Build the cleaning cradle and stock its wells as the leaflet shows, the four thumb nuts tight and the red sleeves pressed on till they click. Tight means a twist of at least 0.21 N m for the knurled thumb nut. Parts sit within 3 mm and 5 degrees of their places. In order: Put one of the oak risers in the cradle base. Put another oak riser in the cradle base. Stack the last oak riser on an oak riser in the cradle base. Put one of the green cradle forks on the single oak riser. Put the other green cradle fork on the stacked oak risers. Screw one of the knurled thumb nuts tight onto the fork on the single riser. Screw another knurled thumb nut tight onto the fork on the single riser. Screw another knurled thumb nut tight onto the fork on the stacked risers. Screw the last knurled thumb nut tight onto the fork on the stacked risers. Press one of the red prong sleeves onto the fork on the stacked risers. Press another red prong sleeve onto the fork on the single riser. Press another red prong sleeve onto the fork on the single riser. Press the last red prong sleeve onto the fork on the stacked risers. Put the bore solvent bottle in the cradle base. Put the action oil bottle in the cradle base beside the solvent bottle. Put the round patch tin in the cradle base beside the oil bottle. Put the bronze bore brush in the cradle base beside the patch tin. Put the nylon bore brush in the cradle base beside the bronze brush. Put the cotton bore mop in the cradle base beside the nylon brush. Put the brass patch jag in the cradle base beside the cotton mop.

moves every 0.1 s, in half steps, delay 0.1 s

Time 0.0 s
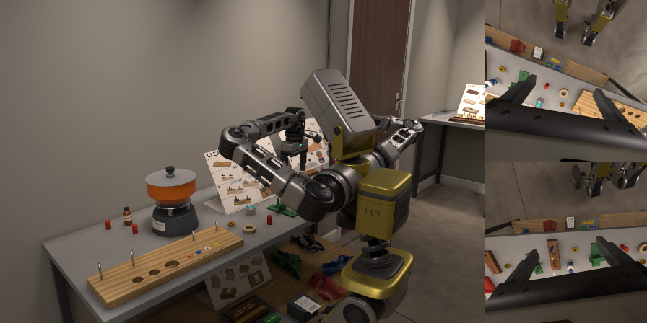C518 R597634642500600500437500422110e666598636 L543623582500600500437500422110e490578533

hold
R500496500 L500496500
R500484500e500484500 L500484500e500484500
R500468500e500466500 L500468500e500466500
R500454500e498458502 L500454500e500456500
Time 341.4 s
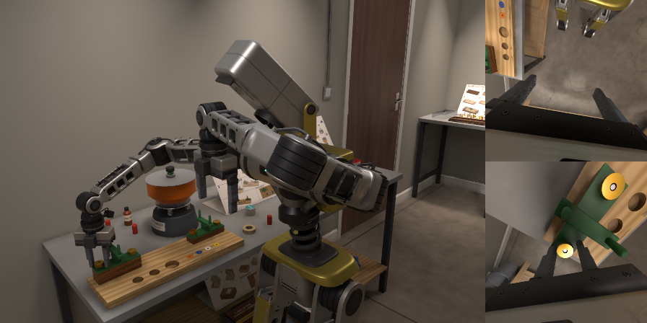C518 R380672517500600500600500507039e425592567 L482598466500600500567500425110e522552406

R500500500500390500500
R500500500500392500500
R500500500500406500500e500496500
R500500500498426500500
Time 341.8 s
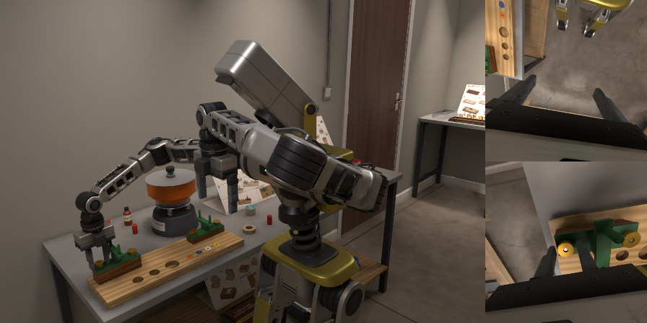C518 R380672517500600500562500578039e425593567 L482598466500600500567500425110e522552406

R500500498498456500500
hold
hold
hold
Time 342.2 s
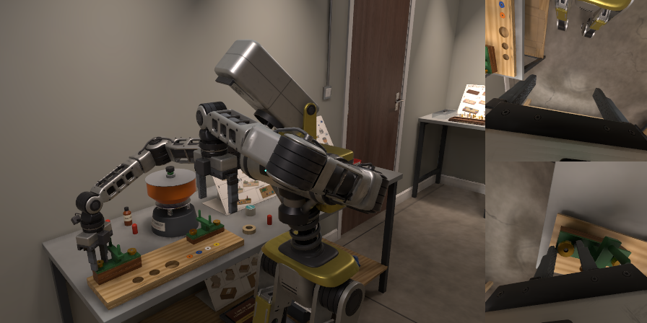C518 R380672517500600499531500595039e425592567 L482598466500600500567500425110e522552406

R500500500500500500461
hold
hold
hold
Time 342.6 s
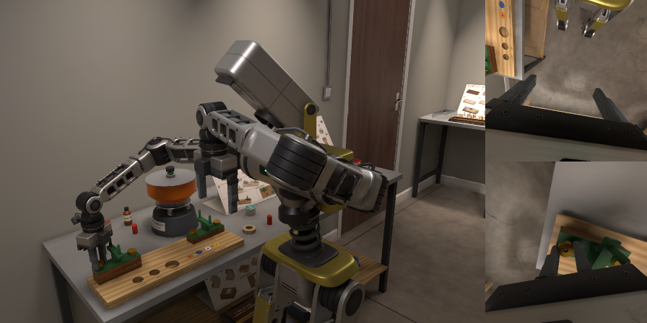C518 R380672517500600500531500595027e425592567 L482598466500600500567500425110e522552406

R500500500500518500500
R500500500500546500500
R500500500500574500500
R500500500500596500500
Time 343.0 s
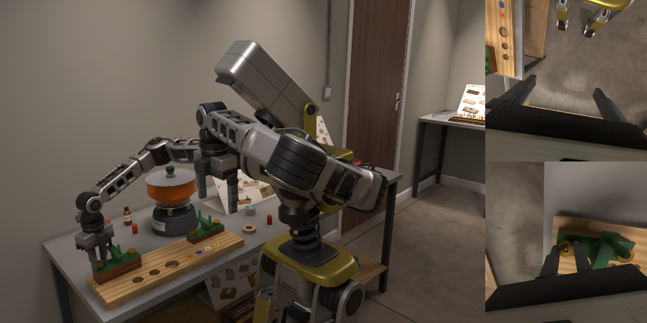C518 R380672516500600499552500585027e425592568 L482598466500600500567500425110e522552406

R500500500500606500500e500494500
R500500502502610500500
R500500502502610500500
R500500502500610500500
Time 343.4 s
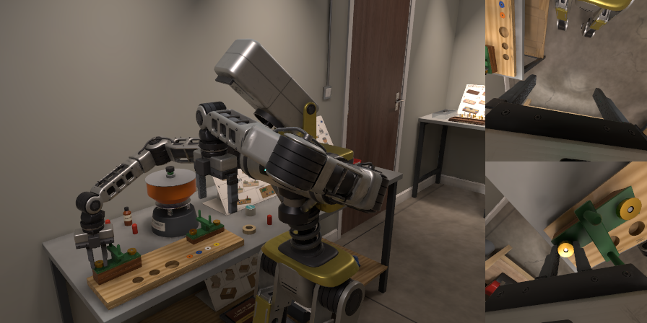C518 R380672516500600499597500522027e425592567 L482598466500600500567500425110e522552406

R502500502500610500500
R502500502500610498500e498496498
R502500502500610498500
R504500501500612498500
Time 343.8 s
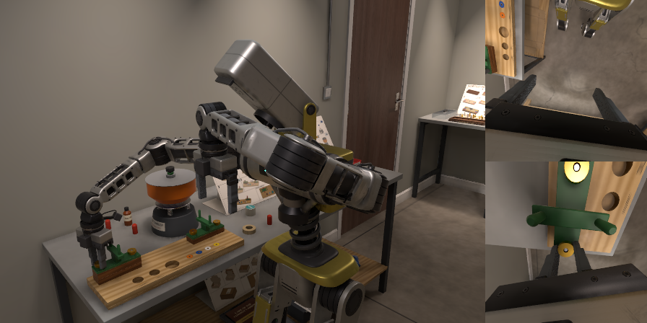C518 R380672516499600500576500435027e425592567 L482598466500600500567500425110e522552406

R504500501500612498500
R504500501500610498500
R506500501500610498500e500498500
R506500499500610498500
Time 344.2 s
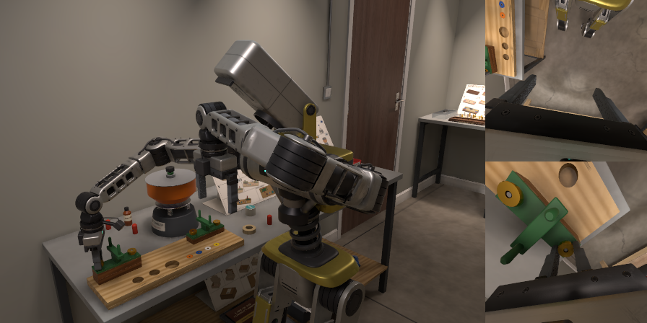C518 R379672517499600500513500401027e425593567 L482598466500600500567500425110e522552406

R506500499500610498500
R506500499498610498500
R506500497498610498500e498496498
R506500497498610498500
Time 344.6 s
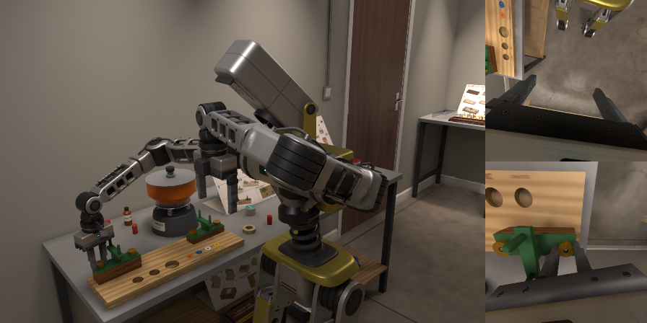C518 R380672517499600500435500424027e425593568 L482598466500600500567500425110e522552406

R504500497498610498500
R504500497498610500500
R503500495498602500500
R503500495498586500500
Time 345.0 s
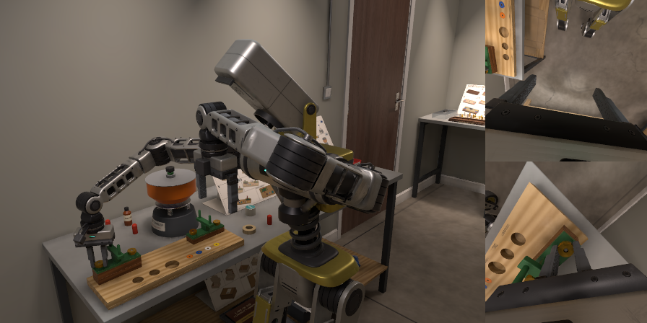C518 R380672517500600500400500496027e425592567 L482598466500600500567500425110e522552406

R501500496498558500500e500494500
R501500496498526500500
hold
hold
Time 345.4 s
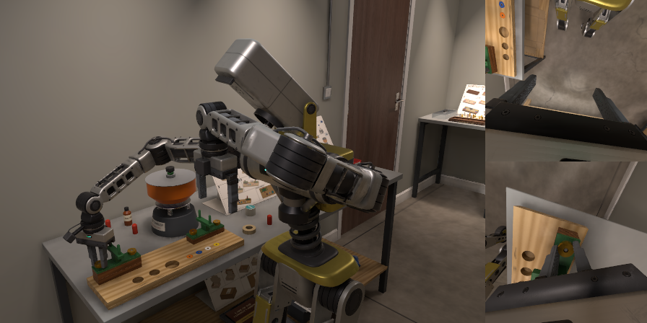C518 R380672517500600500405500531027e425592567 L482598466500600500567500425110e522552406

R501500496498500500500
hold
hold
R501500496500498500512
hold
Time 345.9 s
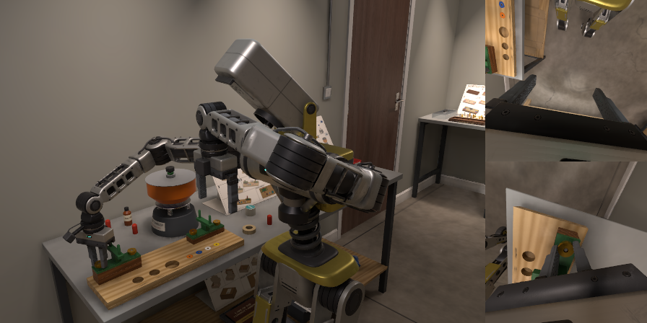C518 R380672517500600500405500532027e425592567 L482598466500600500567500425110e522552406

hold
hold
R500500502498484500500
R500500500498454500500
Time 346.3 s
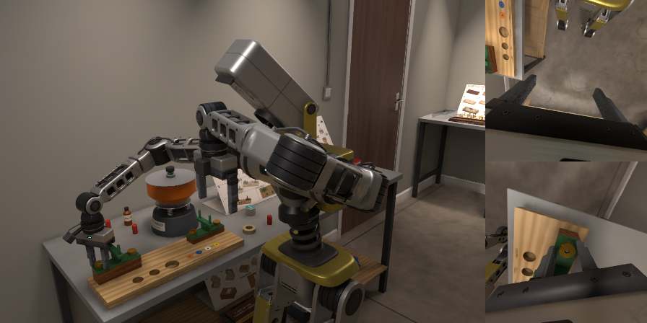C518 R380672516500600500405500531039e425592567 L482598466500600500567500425110e522552406

R500500500500426500500
R500500500500404500500
R500500500500394500500
R500500500500390500500e500496500
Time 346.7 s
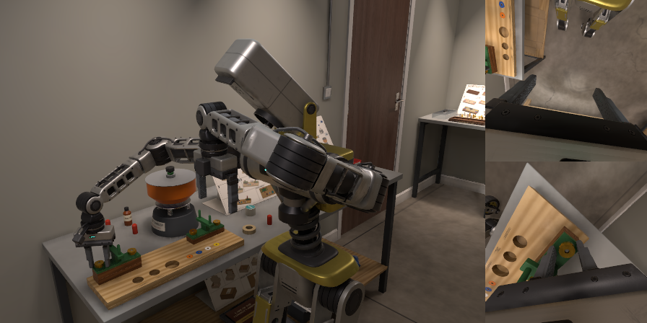C518 R380672517500600500402500481039e425592567 L482598466500600500567500425110e522552406

R500500500500390500500
R500498498500390500500
R500500500500390500500
R500500500500390500500
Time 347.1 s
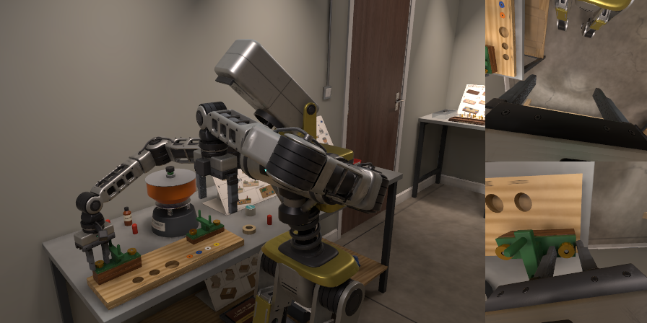C518 R380672516500600500457500410039e425592567 L482598466500600500567500425110e522552406

R500500500500390500500e500494500
R500500500500390500500
R500500498500390500500
R500500500500390500500
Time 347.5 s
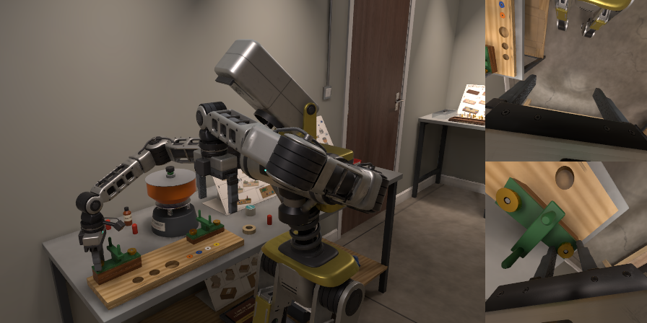C518 R380672516500600500528500404039e425592567 L482598466500600500567500425110e522552406

R500500500500390500500
R500500500500390500500e500496500
R500500500500390500500
R500498500500390500500
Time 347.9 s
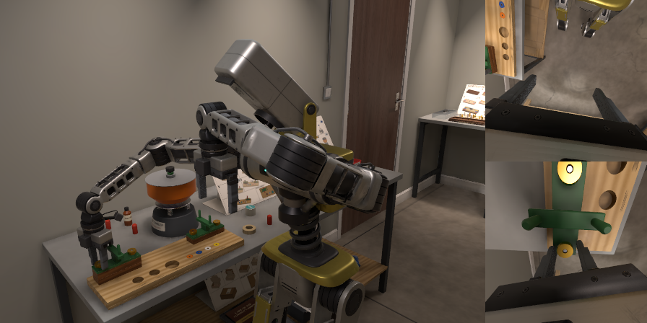C518 R380672517500600500590500456039e425592567 L482598466500600500567500425110e522552406

R500500502500390500500
R500500500500390500500
R500500500500390500500e500494500
R500500500500390500500
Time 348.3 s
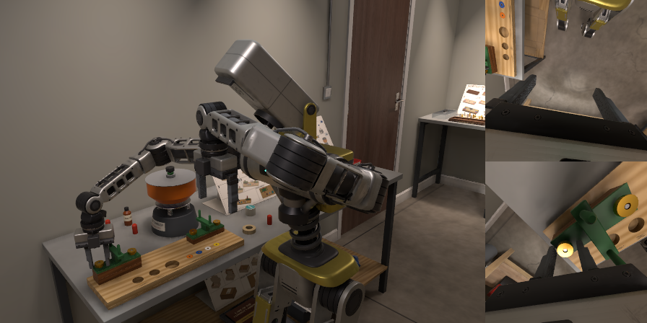C518 R380672517500600500593500537039e425593567 L482598466500600500567500425110e522552406

R500498498498398500500
R500500500500412500500
R500500500500440500500
R500500500500472500500
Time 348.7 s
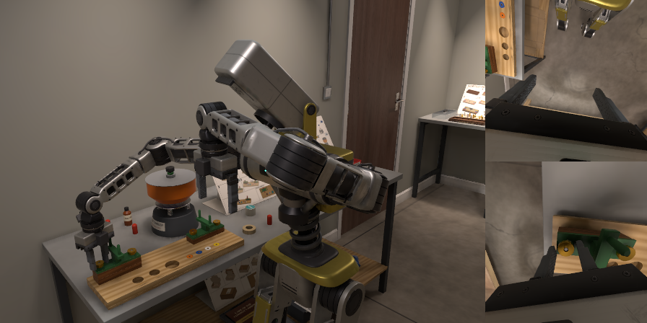C518 R380672517500600500542500591039e425592567 L482598466500600500567500425110e522552406

R500500500
hold
R500500500500502500481
hold
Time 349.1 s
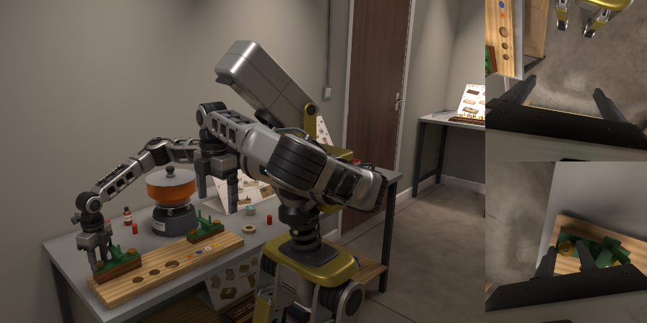C518 R380672516500600500531500595038e425592567 L482598466500600500567500425110e522552406

hold
hold
R500500498498504500500
R500500498498526500504
R500500498500552500500
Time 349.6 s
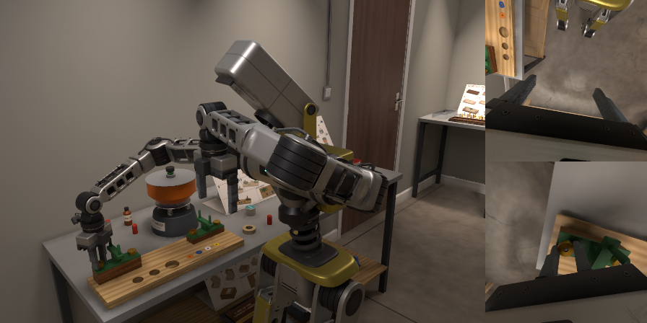C518 R380672517500600500532500595027e425592567 L482598466500600500567500425110e522552406

R500500500500580500500e500494500
R500500500500600500500
R500500500500608500500
R500500500500610500500
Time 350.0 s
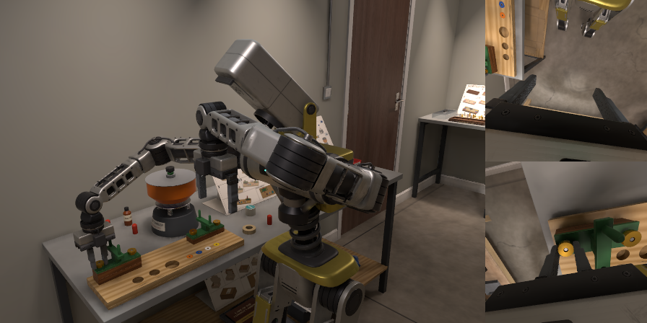C518 R380672516500600500578500563027e425592567 L482598466500600500567500425110e522552406

R502500500500610500500
R502500502500610500500e500498502
R502500502500610500500
R504500501500610500500
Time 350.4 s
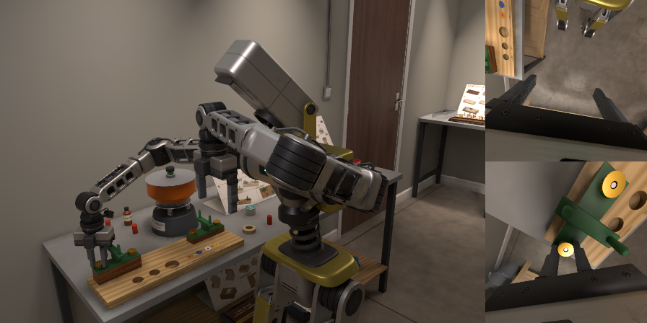C518 R380672516500600500599500485027e425592567 L482598466500600500567500425110e522552406

R504500501500610500500e500496502
R504500501500610498500
R506500499500610498500
R506500499500610498500
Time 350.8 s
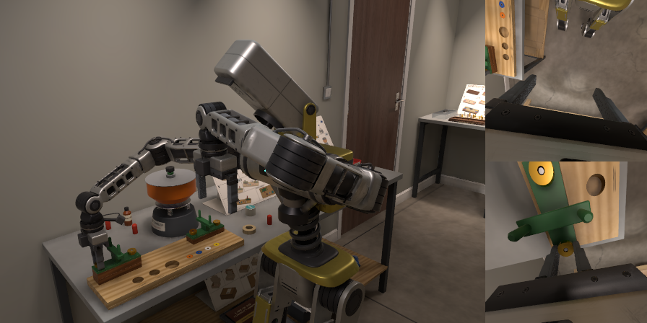C518 R380672516499600499556500417027e425592567 L482598466500600500567500425110e522552406

R506500499500610498500
R506500499500610498500e500496500
R506500497500610498500
R506500497500610498500
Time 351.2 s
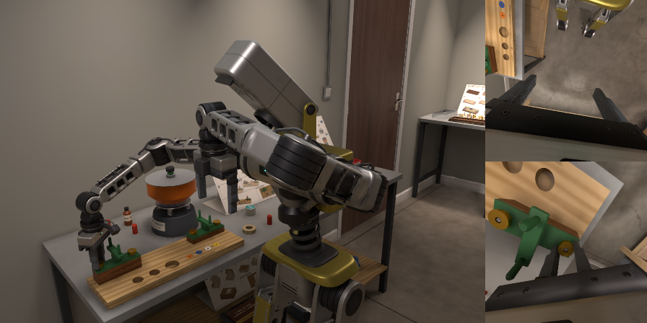C518 R379672517499600500466500406027e425592567 L482598466500600500567500425110e522552406

R506500497498610498500
R505500495498610498500e500496500
R505500495498610498500
R505502495498606498500
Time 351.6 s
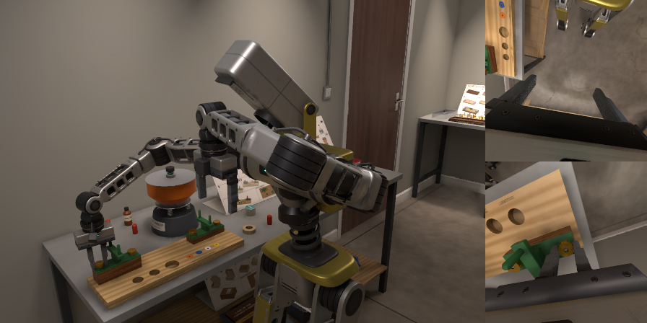C518 R380672517499600500412500453027e425592567 L482598466500600500567500425110e522552406

R503502495498590500500
R503502495500568500500
R504500497500540498500
hold
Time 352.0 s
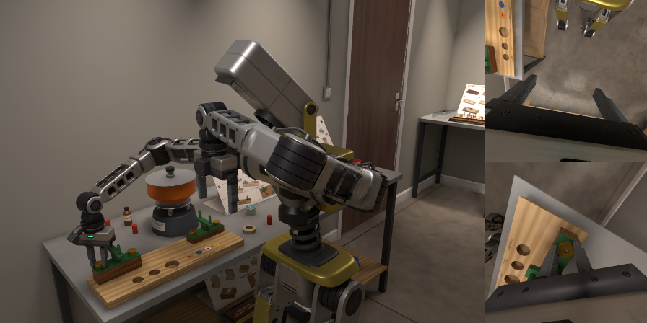C518 R380672516499600500401499516029e425592567 L482598466500600500567500425110e522552406

R504502501500504498490
hold
hold
hold
R504502501500500500510
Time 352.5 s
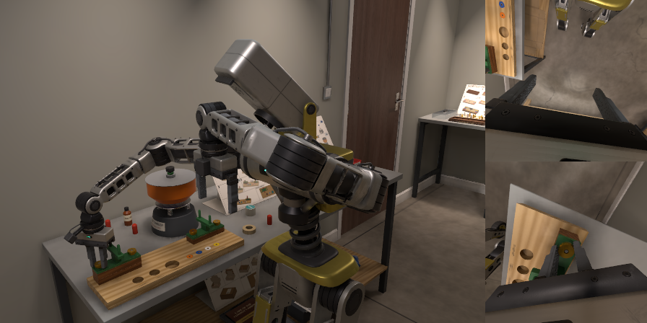C518 R380672516499600500403500523029e425593567 L482598466500600500567500425110e522552406

hold
hold
hold
R500488500
